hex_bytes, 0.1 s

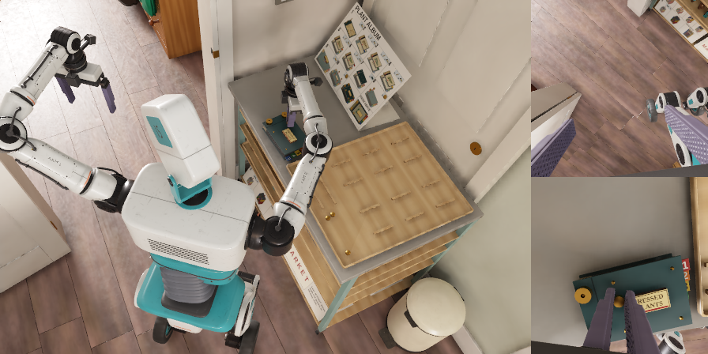R 154 1403 1108, -1 100 -1, 13 -1 -99, 15. L -498 1163 970, 0 100 0, 97 0 -26, 128. Base. Camera 1476, 4 85 52, 100 -4 0

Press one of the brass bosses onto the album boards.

7F67E57F9800800800FFB800800800800800800000800800800
